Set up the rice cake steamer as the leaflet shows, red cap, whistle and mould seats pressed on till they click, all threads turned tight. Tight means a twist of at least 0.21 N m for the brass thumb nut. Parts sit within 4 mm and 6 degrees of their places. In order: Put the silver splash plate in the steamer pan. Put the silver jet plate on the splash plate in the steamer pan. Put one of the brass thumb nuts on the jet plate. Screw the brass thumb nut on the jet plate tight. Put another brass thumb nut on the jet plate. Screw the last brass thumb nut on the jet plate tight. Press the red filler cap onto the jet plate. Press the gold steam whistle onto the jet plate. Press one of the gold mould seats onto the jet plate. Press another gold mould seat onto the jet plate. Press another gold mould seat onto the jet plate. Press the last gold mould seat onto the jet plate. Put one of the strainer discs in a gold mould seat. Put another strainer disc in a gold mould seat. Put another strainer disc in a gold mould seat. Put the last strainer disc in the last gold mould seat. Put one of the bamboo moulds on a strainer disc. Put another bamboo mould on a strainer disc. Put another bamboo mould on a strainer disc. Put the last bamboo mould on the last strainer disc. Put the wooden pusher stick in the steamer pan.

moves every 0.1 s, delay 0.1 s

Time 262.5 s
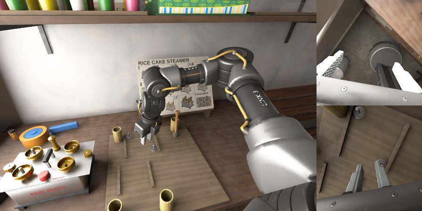C532 R492620366486598512571501571026e560536359 L376568234500600500576500565110e382491171 E466532

R511507503
hold
hold
hold
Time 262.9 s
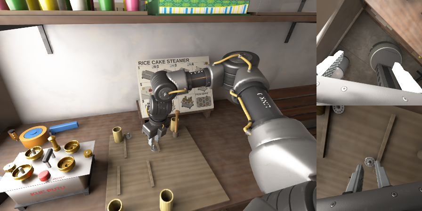C532 R496623368488599512574501568026e562537359 L376568234500600500576500565110e382491171 E466532

R500505500
R500511499501500500500
R500514499
R499513499
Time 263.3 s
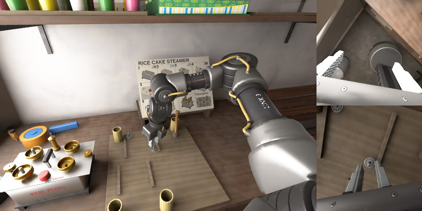C532 R496625367488598513574500568026e562538360 L376568234500600500576500565110e382491171 E466532

R499508500
hold
hold
R501500500500501500474
hold
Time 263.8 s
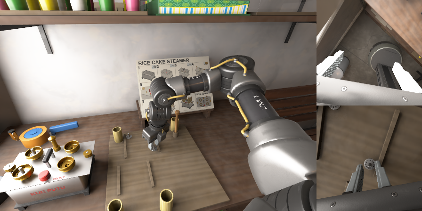C532 R495628367488598513574500568026e561541360 L376568234500600500576500565110e382491171 E466532

R500500500
hold
hold
hold
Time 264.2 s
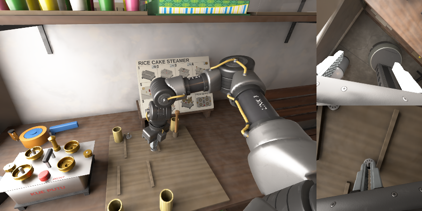C532 R496628367488598513574500567007e561541360 L376568234500600500576500565110e382491171 E466532

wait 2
R499492499500499500500
R497483498
R488474492500497500500
R477471486500494500500e479474495
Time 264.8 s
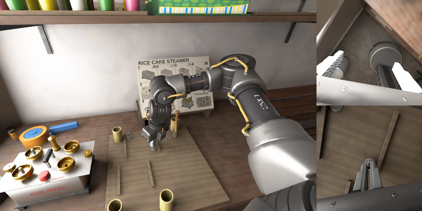C532 R495624367488598513574500568007e560537359 L376568234500600500576500565110e382491171 E466532

R466471479500491499500e466466492
R459473474500489499500e461469491
R456474472500488500500
R456475472500487500500
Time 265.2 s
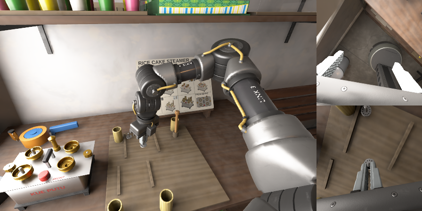C532 R481612358487598512564499577007e545525356 L376568234500600500576500565110e382491171 E466532

R456474473500487500500
R456475472499488500500
R456474472499488501500
R455474471500488501500e462481480
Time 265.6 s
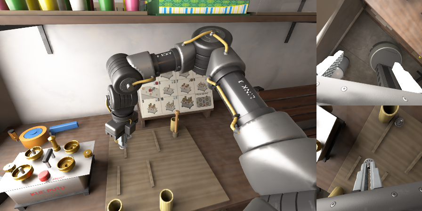C532 R462602346485599509549500587007e529519350 L376568234500600500576500565110e382491171 E466532

R455476472500488500500e460482477
R455478472500488500500e459485475
R454481471500487500500e460489474
R454484471500487501500e461491473
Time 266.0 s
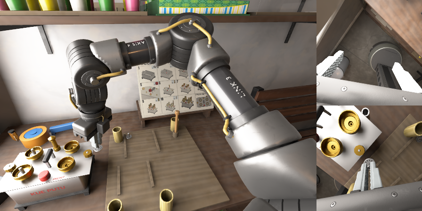C532 R444593335484599506534500594007e513512340 L376568234500600500576500565110e382491171 E466532

R459490474500489501500
R468498480500491500500
R479506487500494500500
R489512494
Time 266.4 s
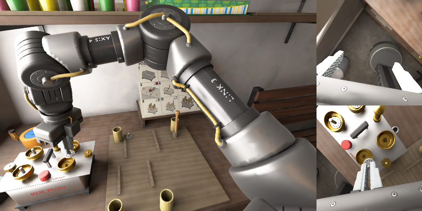C532 R430589326484599504520500598007e502511333 L376568234500600500576500565110e382491171 E466532

R497510498500499501500
hold
hold
hold
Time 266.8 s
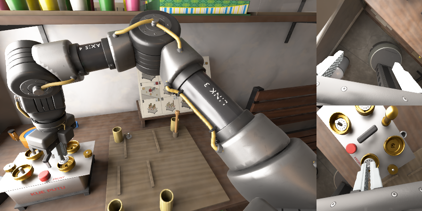C532 R427593324483598503517500598007e499514332 L376568234500600500576500565110e382491171 E466532

hold
R501502501
R502504501
R502508500
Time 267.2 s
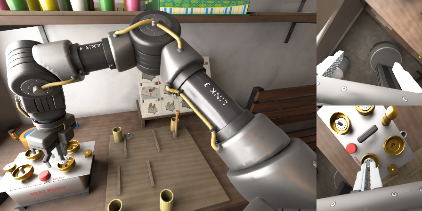C532 R427593324483598503517500598007e499514332 L376568234500600500576500565110e382491171 E466532

R501511500
R500513500
R500513500
R500508500
